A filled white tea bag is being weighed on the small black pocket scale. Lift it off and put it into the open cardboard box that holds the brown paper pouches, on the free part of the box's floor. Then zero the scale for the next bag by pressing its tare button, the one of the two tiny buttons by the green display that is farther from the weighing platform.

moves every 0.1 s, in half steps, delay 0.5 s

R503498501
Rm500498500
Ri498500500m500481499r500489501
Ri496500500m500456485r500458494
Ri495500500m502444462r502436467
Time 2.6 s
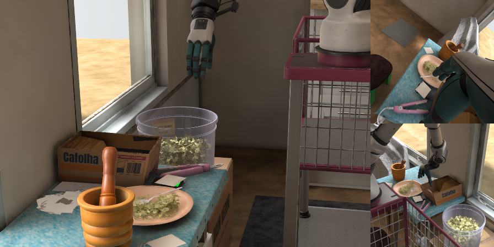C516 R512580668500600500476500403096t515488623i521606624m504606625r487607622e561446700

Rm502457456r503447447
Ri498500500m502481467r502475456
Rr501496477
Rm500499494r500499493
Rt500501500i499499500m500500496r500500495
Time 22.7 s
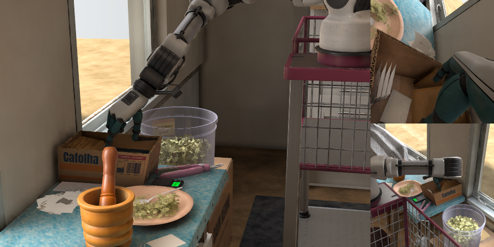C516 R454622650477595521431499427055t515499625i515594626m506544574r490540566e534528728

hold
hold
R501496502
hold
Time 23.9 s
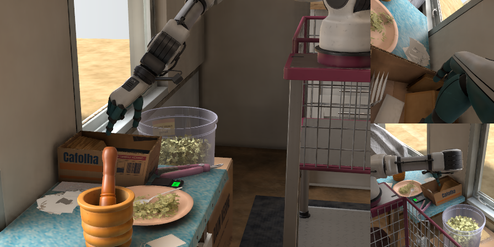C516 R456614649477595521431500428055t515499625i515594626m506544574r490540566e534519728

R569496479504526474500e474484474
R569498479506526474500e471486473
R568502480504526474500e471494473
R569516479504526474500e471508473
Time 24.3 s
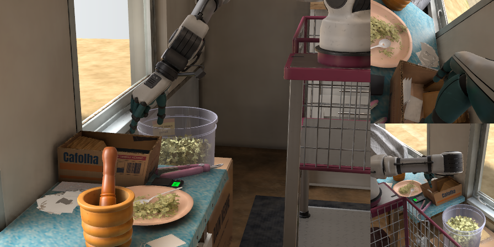C516 R474612645486596524426505433055t515499625i515594626m506544574r490540566e538519731

R568536480503524477500e470530476
R552560485502514484500e474552480
R535574490501506491500e483564485
R520570496e490562491
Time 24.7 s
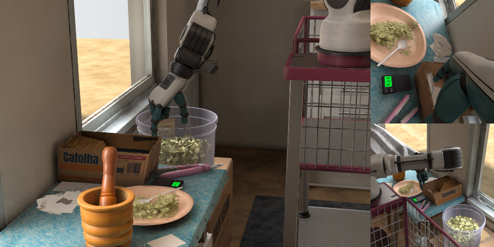C516 R489612640507596527417521448055t515499625i515594626m506544574r490540566e534517727

R514552498e495548493
R508526499
R503508501
hold
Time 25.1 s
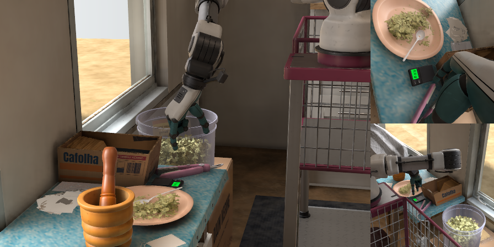C516 R501621637524593526415533460055t515499625i515594626m506544574r490540566e529522723

hold
R501514497
R500532496e494530492
R503534497e495534493
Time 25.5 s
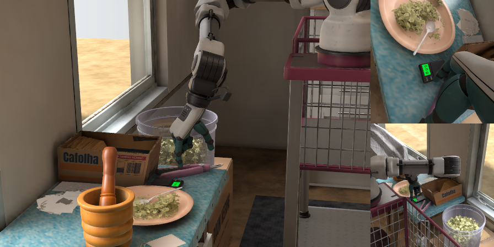C516 R503631636525593526415534460055t515499625i515594626m506544574r490540566e527532721

R502526499e498528494
R502518499e498520496
R501514502
R501506502
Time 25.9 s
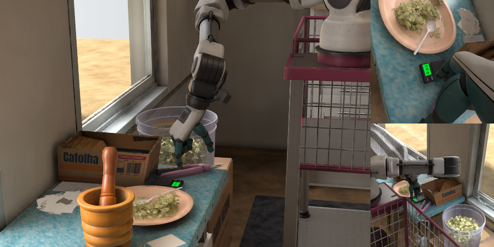C516 R503633636525593526415534460055t515499625i515594626m506544574r490540566e527532721

hold
hold
R503500501
Ri500501500
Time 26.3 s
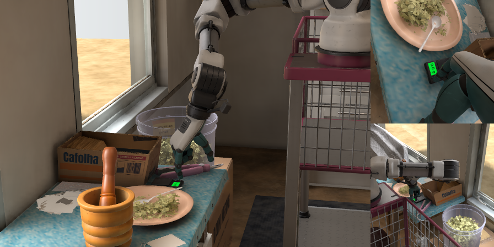C516 R503639635525593526415534460055t515499625i515594626m506544574r490540566e527538720

hold
R503500501
Ri500502499
hold
R503496501
R503476501i500502500
R504448500i500502500e499464503
R512418497e502446506
R518402497i500499500e505432507
R523396497e507424506
